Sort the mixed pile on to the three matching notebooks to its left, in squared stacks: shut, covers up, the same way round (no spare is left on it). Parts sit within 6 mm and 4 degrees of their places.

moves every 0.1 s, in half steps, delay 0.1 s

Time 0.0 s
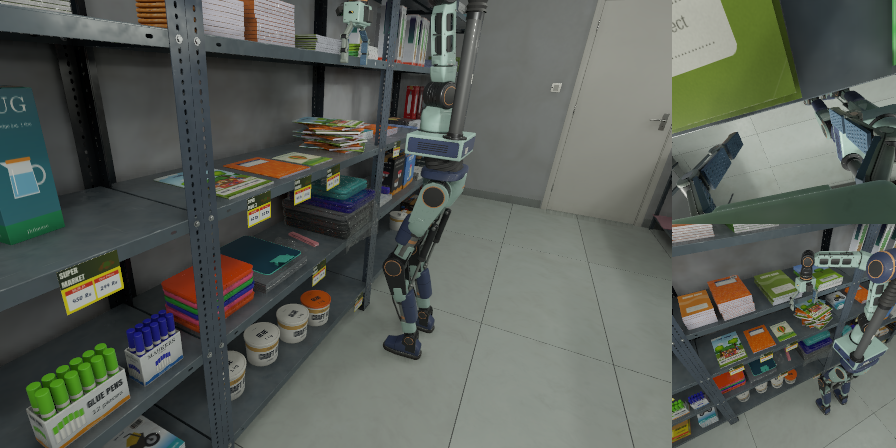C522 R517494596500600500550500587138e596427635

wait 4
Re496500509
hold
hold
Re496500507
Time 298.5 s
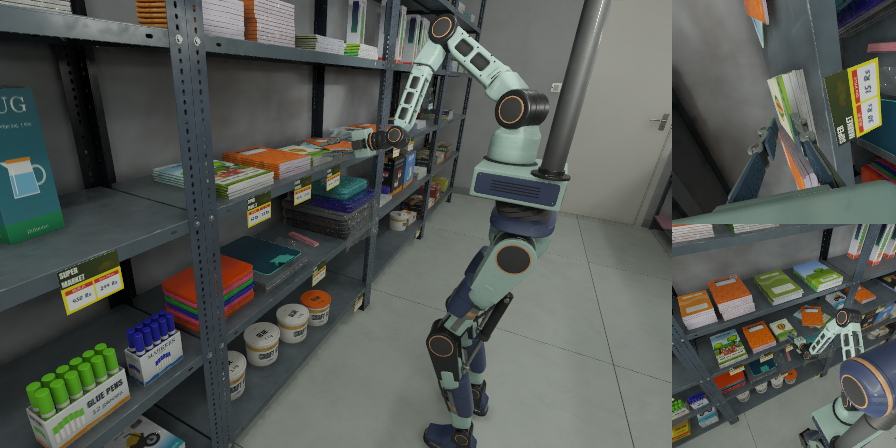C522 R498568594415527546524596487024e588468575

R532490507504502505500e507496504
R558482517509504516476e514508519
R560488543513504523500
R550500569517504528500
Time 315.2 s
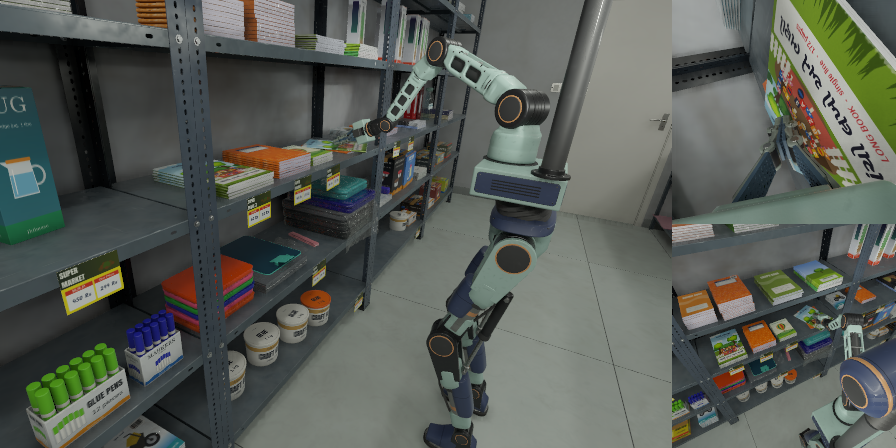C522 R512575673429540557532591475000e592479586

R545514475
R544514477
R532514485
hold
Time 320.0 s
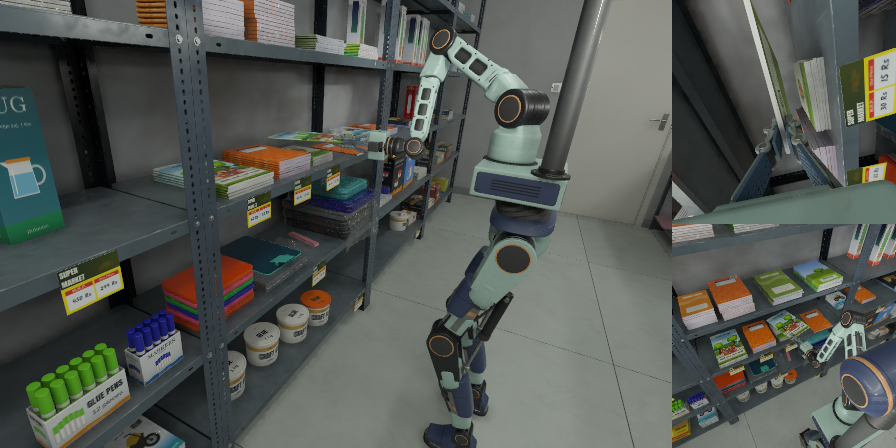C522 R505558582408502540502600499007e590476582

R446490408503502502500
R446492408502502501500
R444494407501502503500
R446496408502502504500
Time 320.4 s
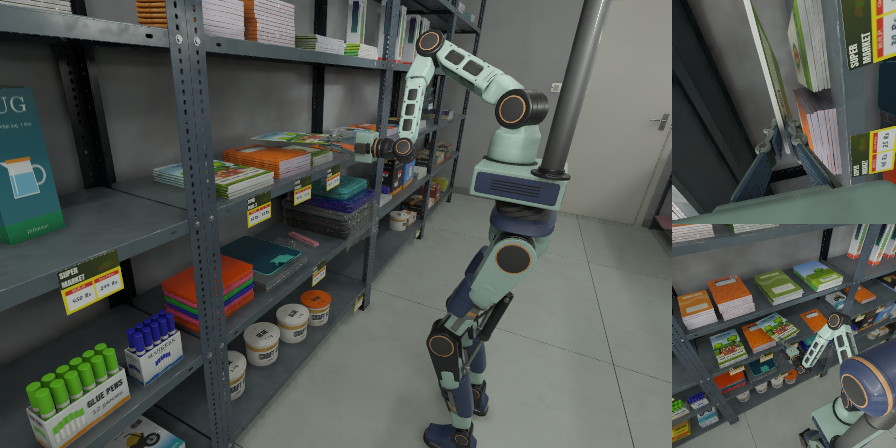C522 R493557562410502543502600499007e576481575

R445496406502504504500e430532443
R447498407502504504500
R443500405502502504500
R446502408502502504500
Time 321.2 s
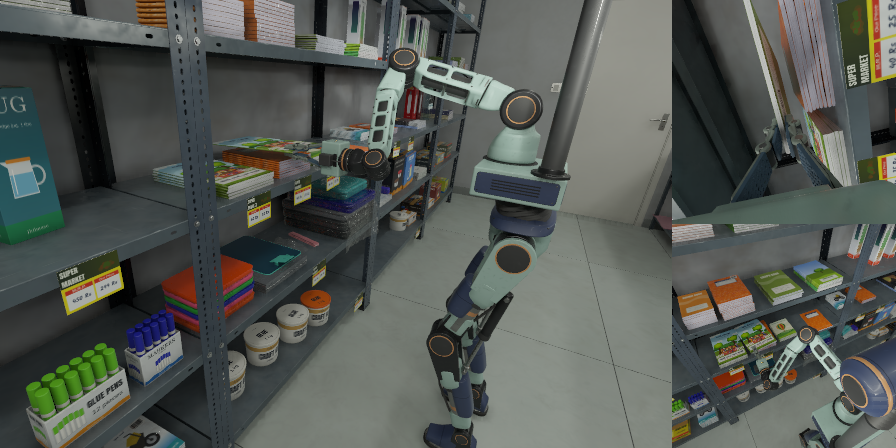C522 R468559518415500552500600500007e550498545

R445504406503502502500
R446504408502502504500
R446504408502502504500
R446506408503504502500
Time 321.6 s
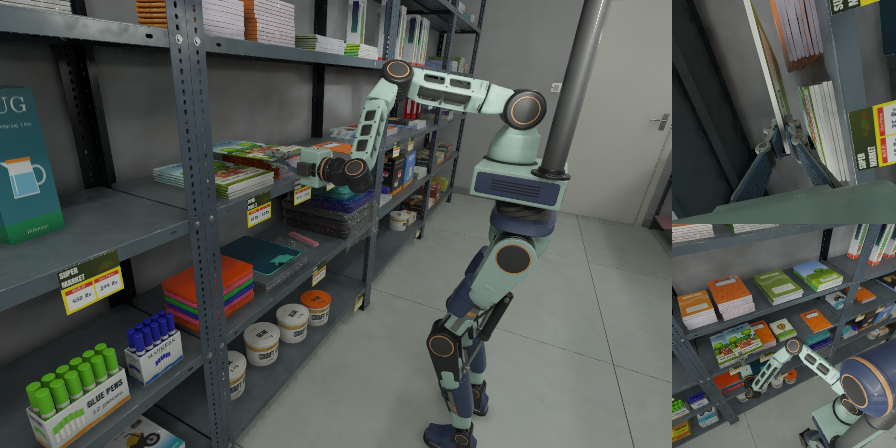C522 R457560500417499555499600500007e544507526

R447510410503502502500
R452526417502500504500
R459540432502500504500
R474546459503500502500
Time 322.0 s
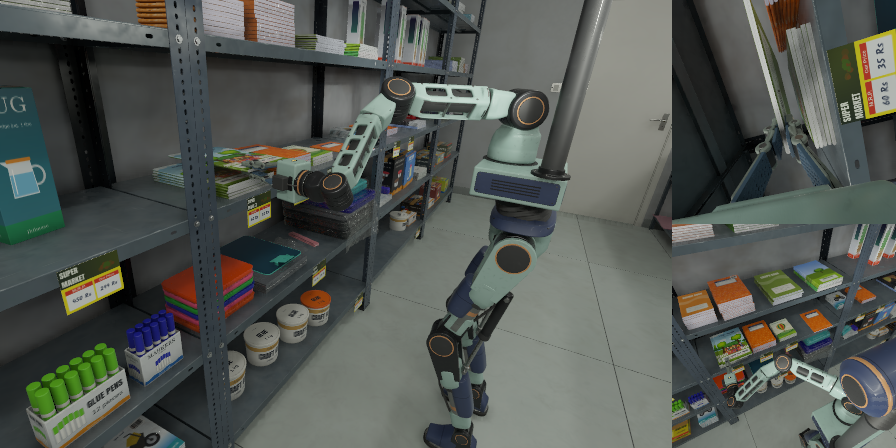C522 R446566482419498559498600501007e543520504

R492542487501502498517
R499524502
hold
hold
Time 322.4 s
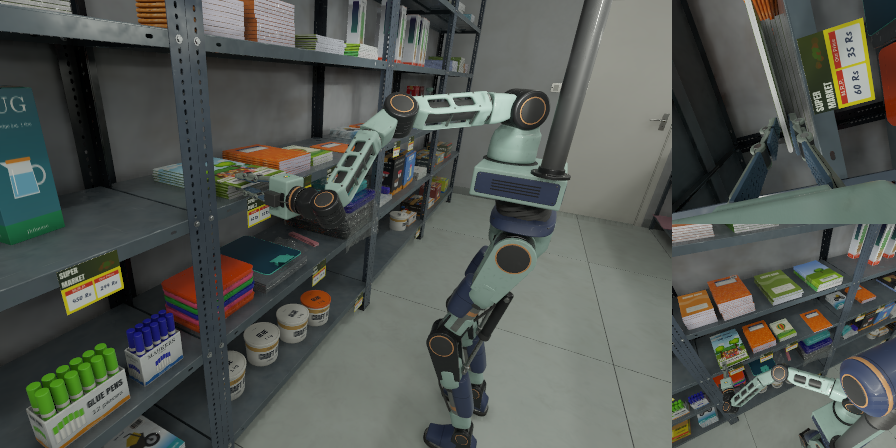C522 R446572480420498560499600501024e544525499

R501502498
R519500486e501498506
R539500471498498499500e498496499
R548500465498500499500e502492494
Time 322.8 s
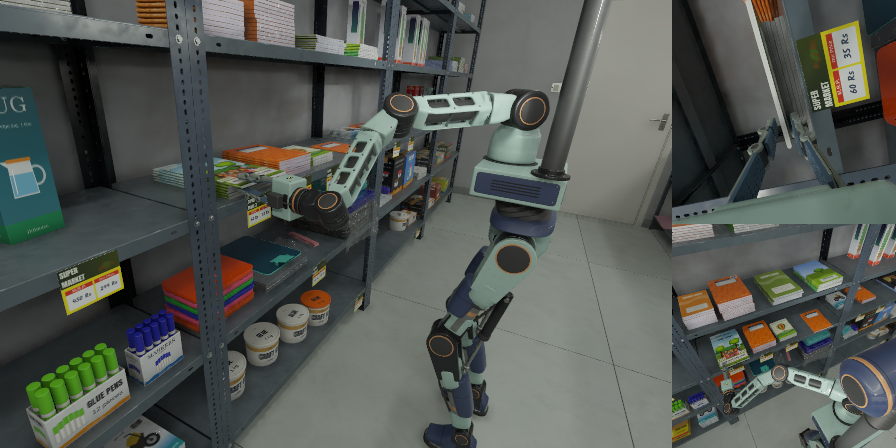C522 R451572476419499559499600500024e544524500

R547500469498500496500e499494497
R536494500494496491500e494468534
R525484538488492485500e487442580
R518480555486488481500
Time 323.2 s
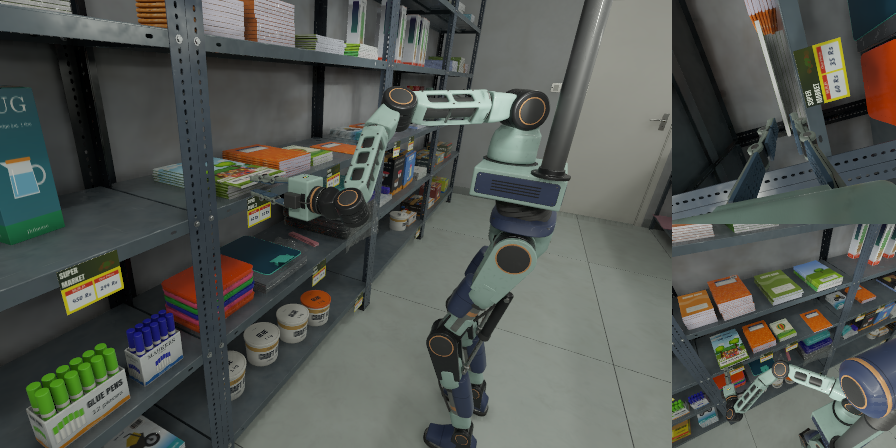C522 R458570477417507556506600496024e543517508

R518482555487488479500
R519480554487488479500
R519482551489490481500
R511488534493494488500
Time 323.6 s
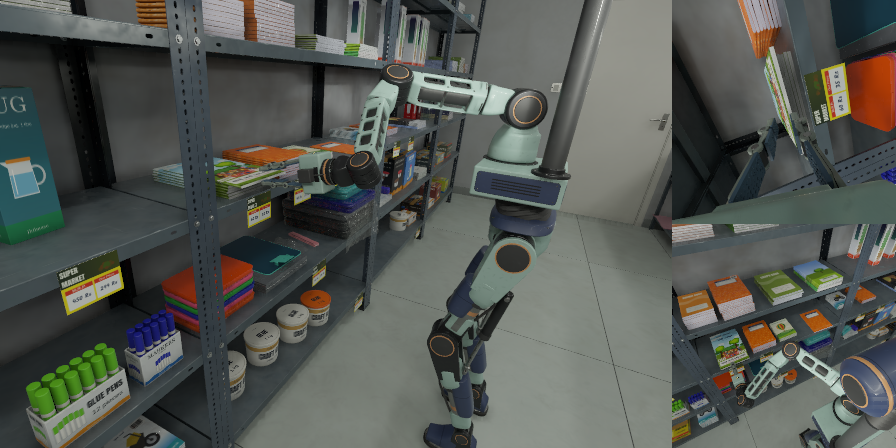C522 R462566489415525546522597488024e545504529

hold
hold
R500502500
hold
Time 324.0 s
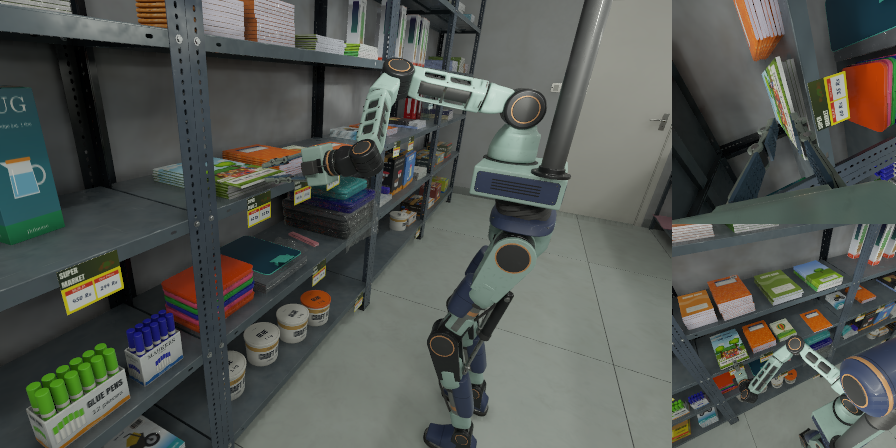C522 R463566490415527545524596487024e545503531

hold
R502500511
R501500520
R488500521
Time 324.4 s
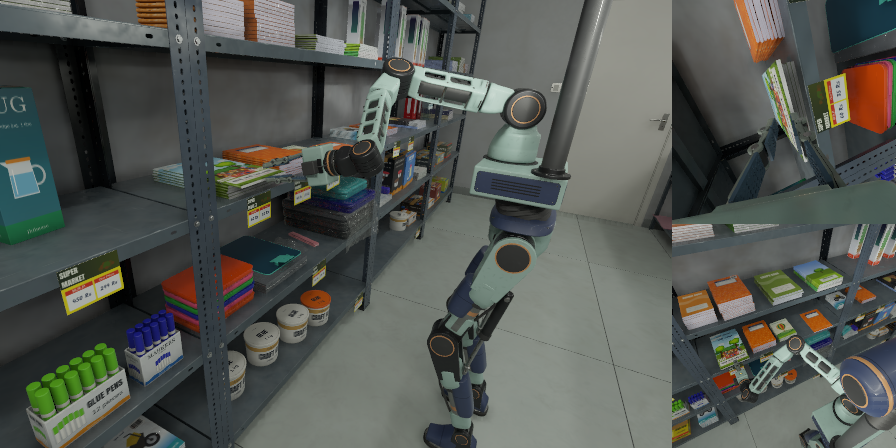C522 R463566492415527545524596487024e546502533

R474500517
R468500515
R468500515
R468500515
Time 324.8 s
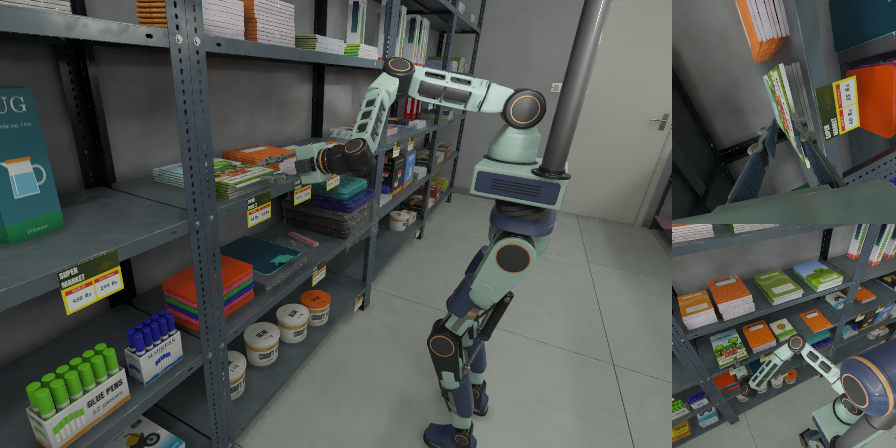C522 R457566496415527546524596487024e546502534

R471500514e502508508
R483500508
hold
R500498500
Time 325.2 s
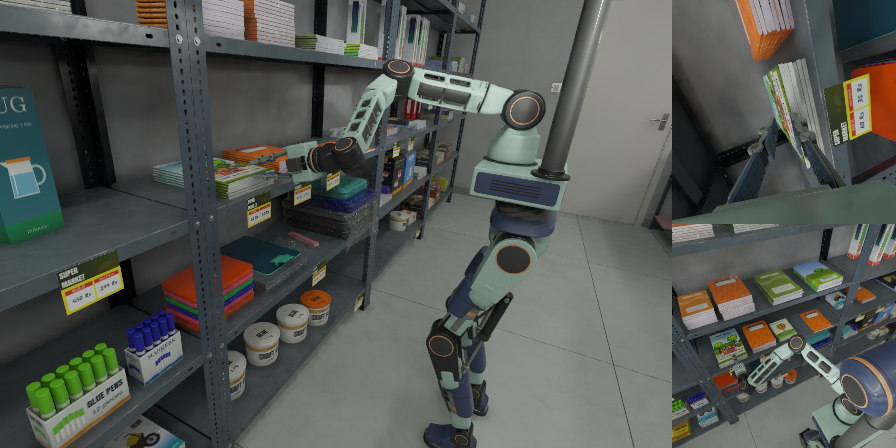C522 R453566498415527546524596487024e546503535

hold
R506498502
R534490511502500501500
R560482526502502504476
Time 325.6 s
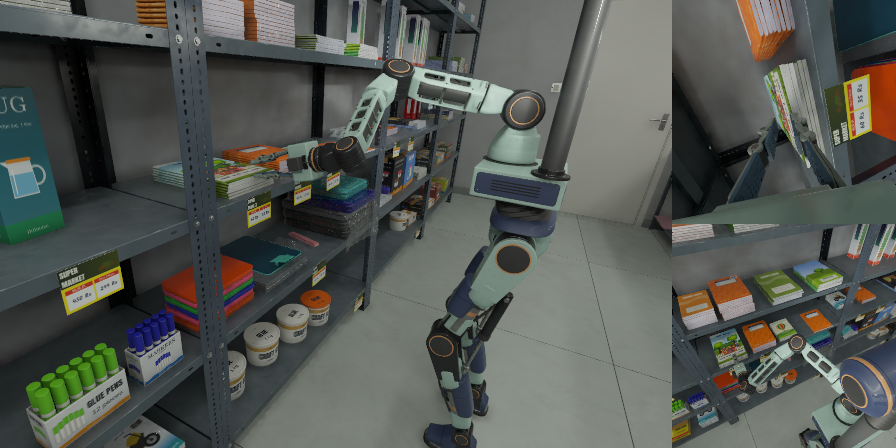C522 R456565498415527545523596487024e547502537

R563484557504502505500
R556496585504504508500
R550500601506504509500e528490567
R549502600506504509500
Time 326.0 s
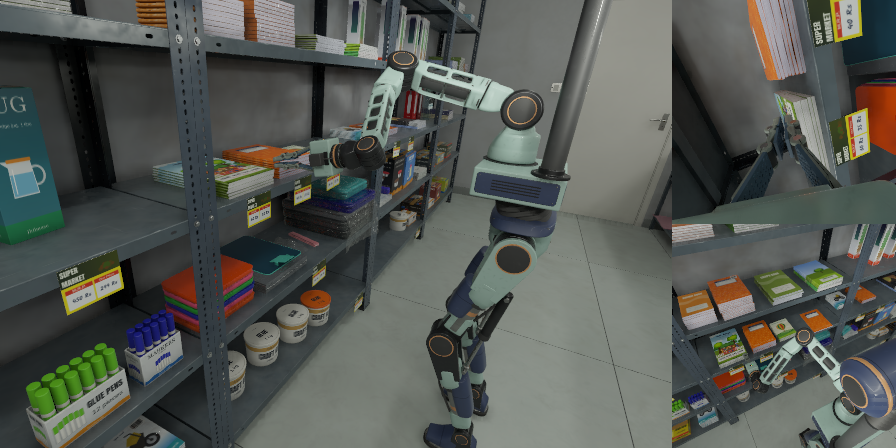C522 R469563515414521547518598490000e552497549

R552500602506504509500
R552500599506504509500
R550500598504504508500
R550500598504504508500
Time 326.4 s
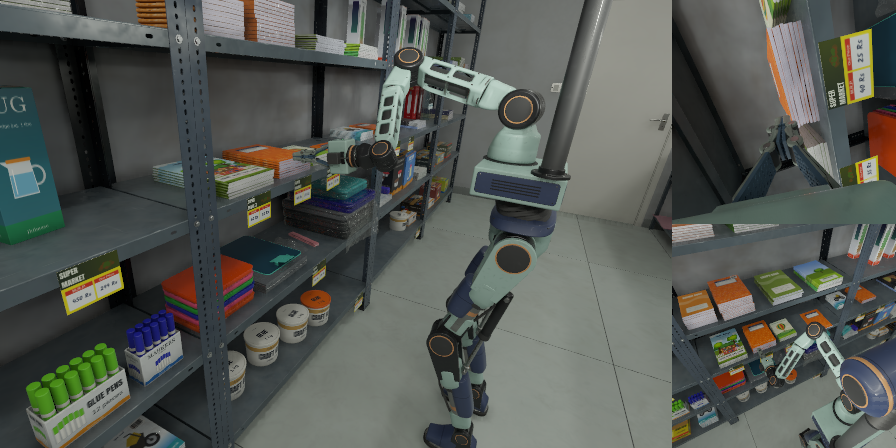C522 R481563539414512550511599494000e560493563

R552500599504506508500
R550500598506506506500
R548500597504504505500e550486550
R550498598504504505500e557484552
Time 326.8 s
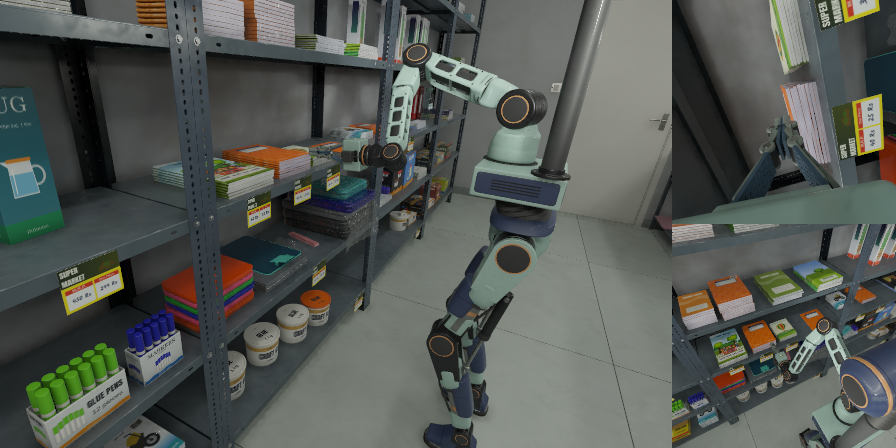C522 R493563561415507552506600496000e571489574

R553496598502504504500
R551496597
R550494598502504501500
R551494597502504501500
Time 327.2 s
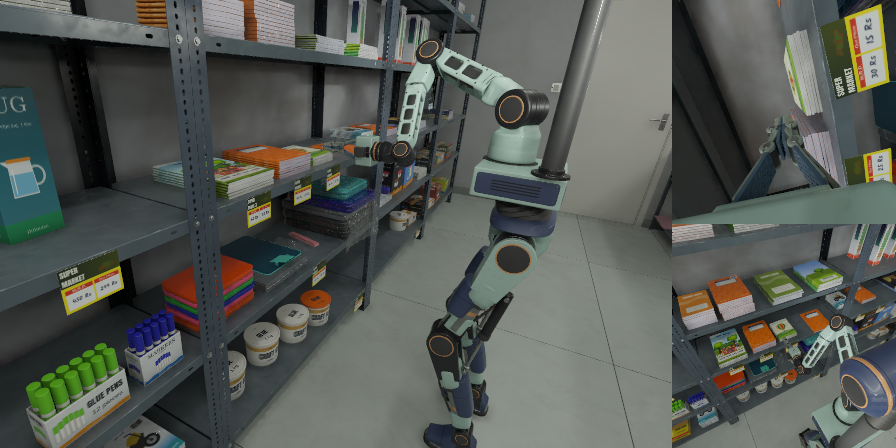C522 R503562580416505554504600497000e585483583

R549494595
R550494598500504500500
R550492598499504497500
R551492597499504497500
